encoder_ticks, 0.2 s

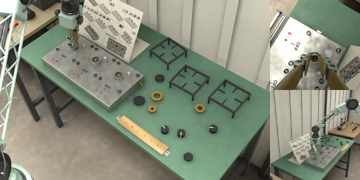R joints -29 51 83 12 46 88, 804 480 99, -6 13 -99, 92 38 0, 30. Torso joints 147. Camera 22 -810 1435, 43 46 -78, 67 -74 -6
1721,2631,2988,2179,2571,3053,30,147

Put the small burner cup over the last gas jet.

1721,2632,2990,2179,2566,3053,0,147
